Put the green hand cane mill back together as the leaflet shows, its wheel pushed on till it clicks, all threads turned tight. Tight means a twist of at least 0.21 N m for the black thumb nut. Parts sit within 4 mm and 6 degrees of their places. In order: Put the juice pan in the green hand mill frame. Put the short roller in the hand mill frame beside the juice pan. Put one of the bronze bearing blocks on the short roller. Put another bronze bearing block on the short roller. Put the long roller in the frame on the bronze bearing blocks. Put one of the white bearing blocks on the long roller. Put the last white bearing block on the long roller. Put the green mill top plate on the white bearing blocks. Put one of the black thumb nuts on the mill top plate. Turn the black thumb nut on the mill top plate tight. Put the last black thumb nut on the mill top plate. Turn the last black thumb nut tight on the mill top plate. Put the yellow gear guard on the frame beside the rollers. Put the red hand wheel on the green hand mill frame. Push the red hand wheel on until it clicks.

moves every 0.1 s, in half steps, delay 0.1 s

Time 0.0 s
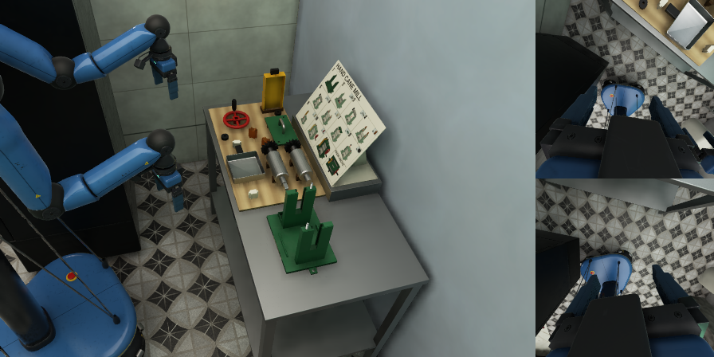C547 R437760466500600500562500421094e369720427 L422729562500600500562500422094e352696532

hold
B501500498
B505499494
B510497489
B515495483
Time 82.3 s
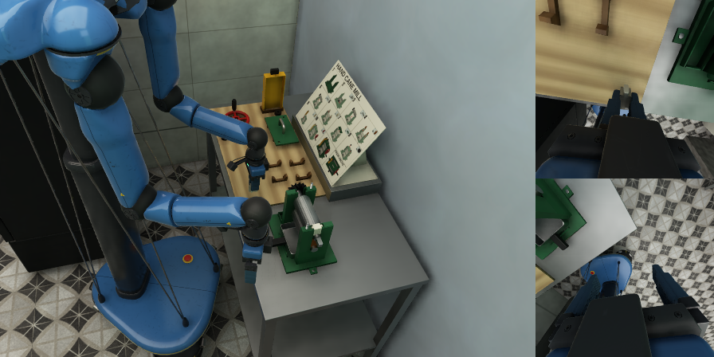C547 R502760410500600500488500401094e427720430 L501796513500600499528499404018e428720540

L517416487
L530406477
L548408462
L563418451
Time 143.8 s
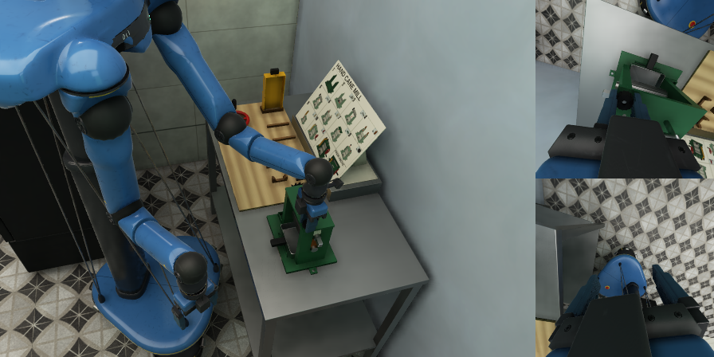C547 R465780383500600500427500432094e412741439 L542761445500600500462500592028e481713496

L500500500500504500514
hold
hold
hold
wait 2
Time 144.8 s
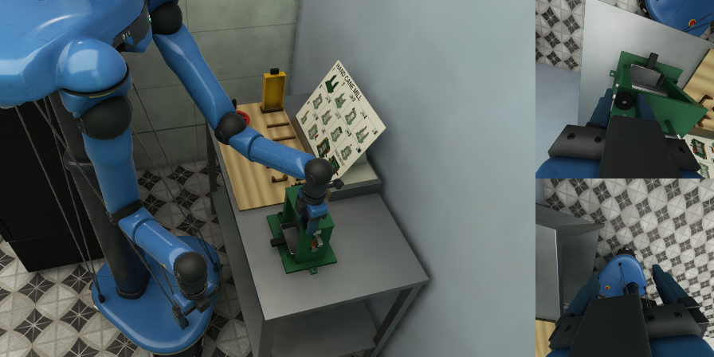C547 R465780383500600500427500432094e412741439 L541760445500600500463500593042e482713496

L497426514495492493500
L494430528487482487500
L492454539483462484500
L490480545483446488500
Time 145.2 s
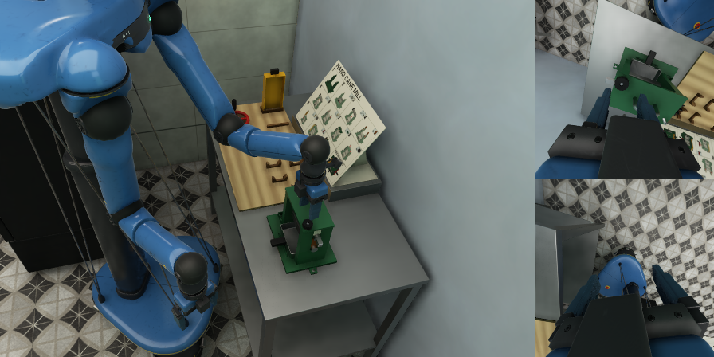C547 R465780383500600500427500432094e412741439 L541745449507600494454509588048e480715499

L487500553485438493500
L487508559486436497500
L485510561486436501500
L482512563486438501500
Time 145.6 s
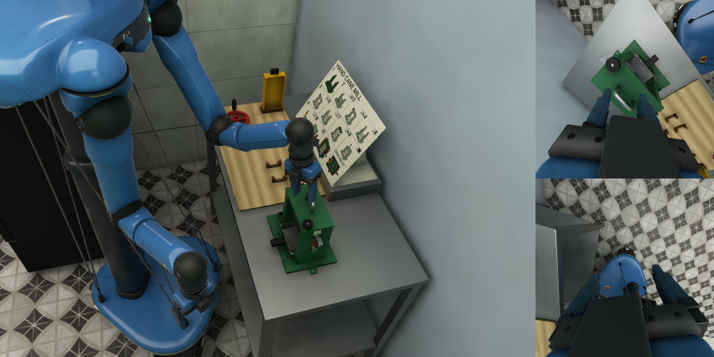C547 R465780383500600500427500432094e412741439 L538744461517598487420521556048e473725508

L482512565486438503500
L482512565486438503500
L484512565488438503500
L484512563488438505500
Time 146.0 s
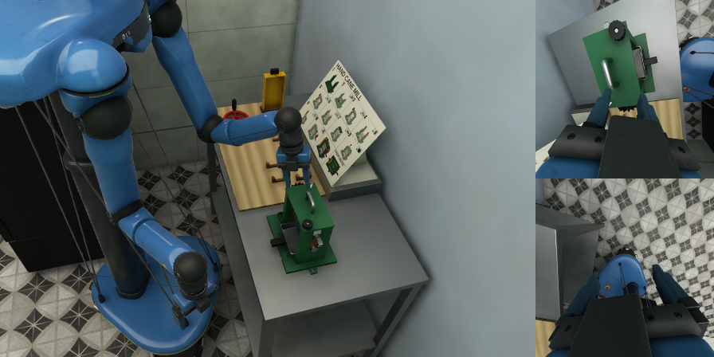C547 R465780383500600500427500432094e412741439 L534747475522596486403524510048e465732518

L482510563486440505500
L482512563486440505500
L482514563487438507500
L483516561489438509500
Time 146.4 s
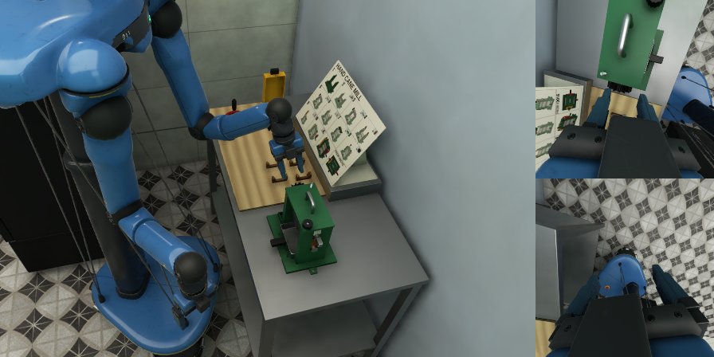C547 R465780383500600500427500432094e412741439 L531750489525596486409519462048e457737526

L485520555491438509500
L485522551491438511500
L486524549491438511500
L486526547491438511500
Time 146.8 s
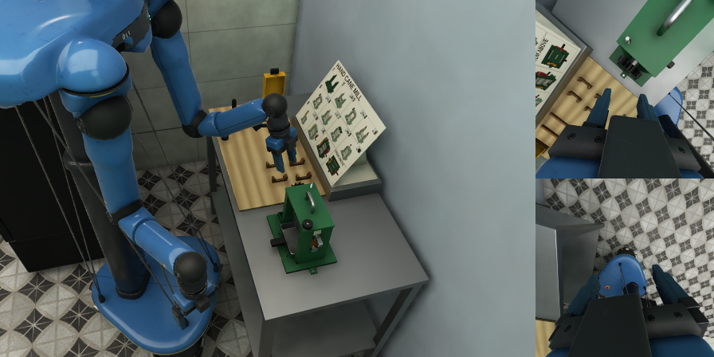C547 R465780383500600500427500432094e412741439 L527754501523597491436508423048e451739531

L486530543491438513500
L486536541493442513500
L484554547499458514500
L481576551505476516500
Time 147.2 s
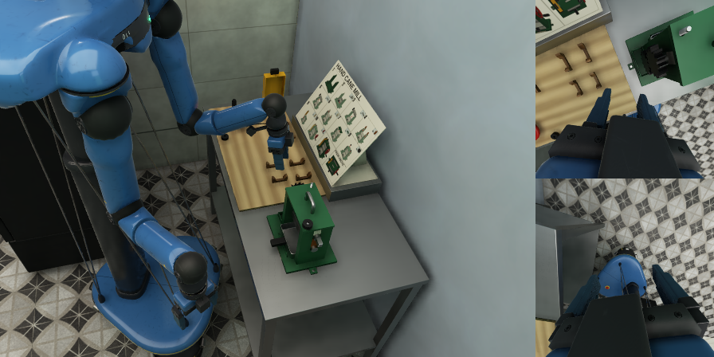C547 R465780383500600500427500432094e412741439 L524762511517598494475499403048e446740535

L482592545507490517500
L487596531505498514500
L490582517505500514500
L493558507503500514500
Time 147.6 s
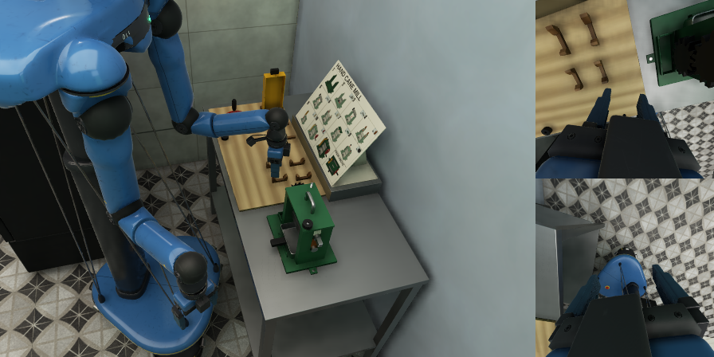C547 R465780383500600500427500432094e412741439 L521782520505600499483500401048e442741537

L498530502501500508500
hold
hold
hold
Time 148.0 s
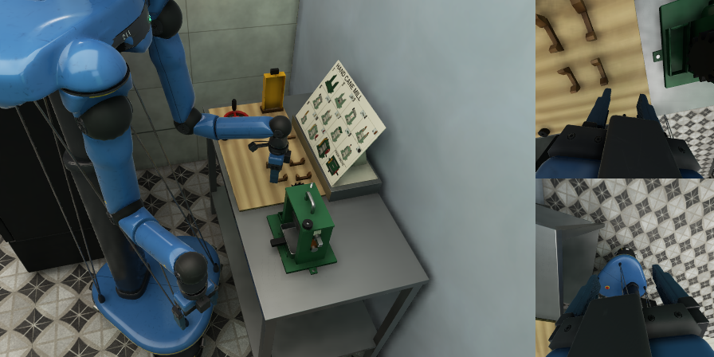C547 R465780383500600500427500432094e412741439 L520788520500600500483500401048e443741537

B500500501
B500500508
B500500520
L500500502 B500500534
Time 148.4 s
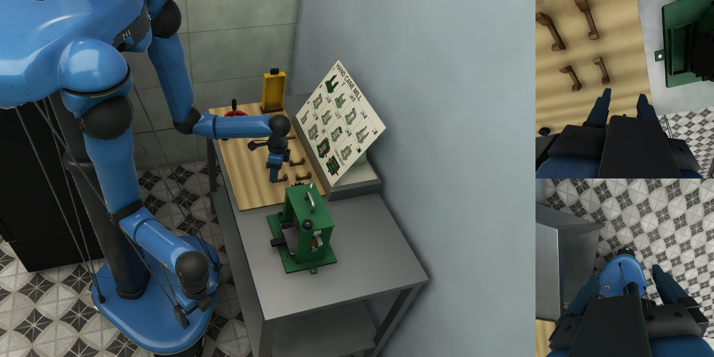C547 R467780384500600500428500430094e412741439 L519788522500600500485500401048e442741537

B500500547
B500500558
B500500566
B500500570
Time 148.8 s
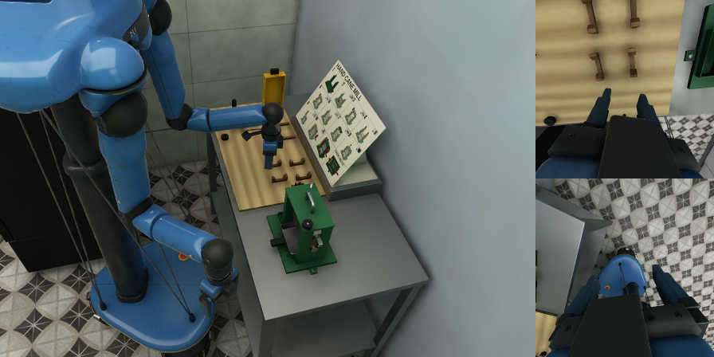C547 R483780395500600500440500420094e419741441 L513788540500600500500500400048e435741542

B500500572
B500500570
B500500565
B500500557
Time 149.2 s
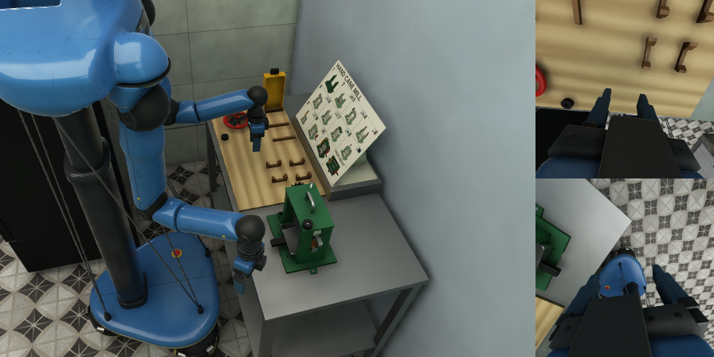C547 R501780414500600500459500409094e429741445 L499788562500600500522500402048e423741547

B500500547
B499500534
B500500520
hold
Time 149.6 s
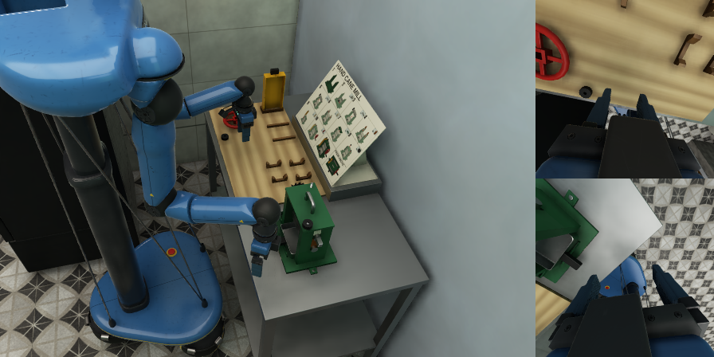C547 R509780427500600500471500404094e435741449 L489788573500600500534500406048e414741549

hold
hold
hold
hold
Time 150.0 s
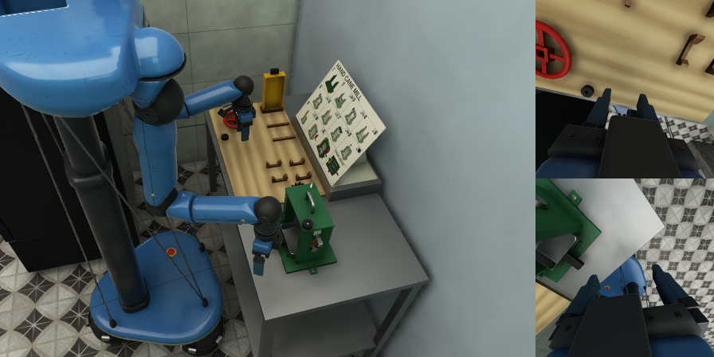C547 R510780427500600500471500404094e436741449 L489788573500600500534500406048e413741549

L487504511500484500500
L474508524500466500500
L463512535500452500500
L456516542500442500500
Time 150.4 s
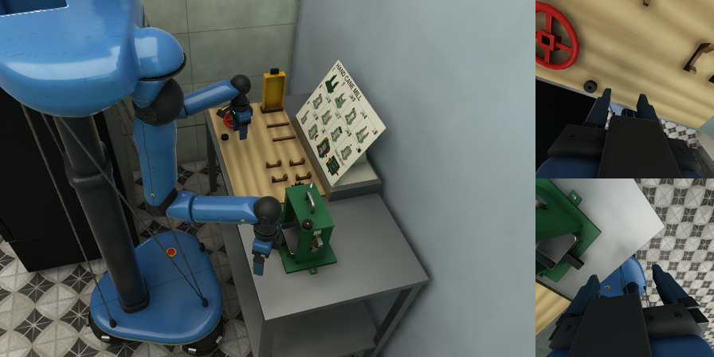C547 R510780427500600500471500404094e436741449 L485789577500600500550500413048e411741549

L452518544500438500500
L454516542500438500500
L461518537502438500500
L467520529502444500500
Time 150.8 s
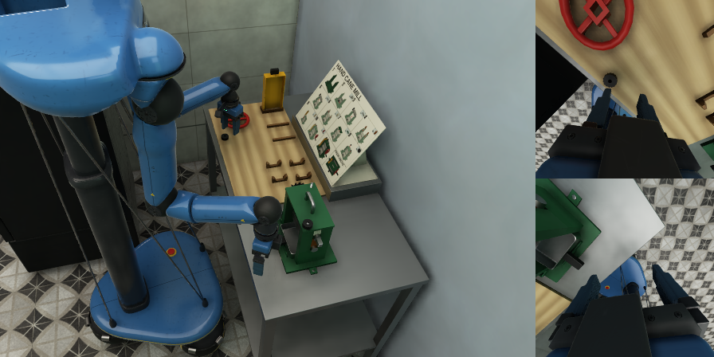C547 R510780427500600500471500404094e436741449 L475793586501600500584499446048e406741548

L474528522500466502500
L482534519500488500500
L491522511
L496506504
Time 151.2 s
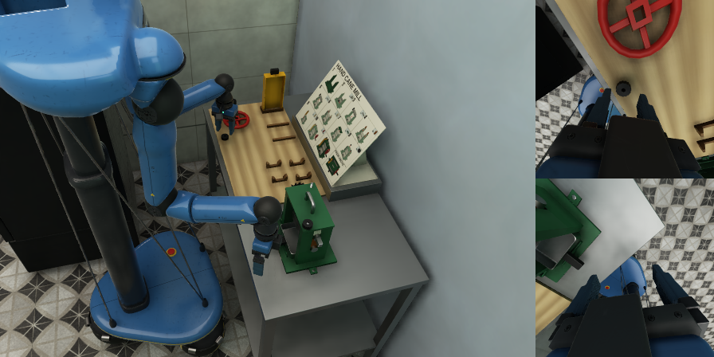C547 R510780427500600500471500404094e436741449 L470799591500600500594500465048e404741547

hold
L500500498
hold
hold
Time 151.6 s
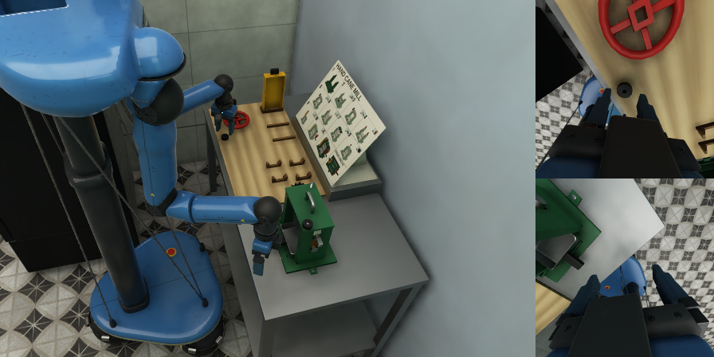C547 R510780427500600500471500404094e436741449 L470800591501600500594500465048e403741546

L500520500500498502500
L498538500
L498542500
L500536500
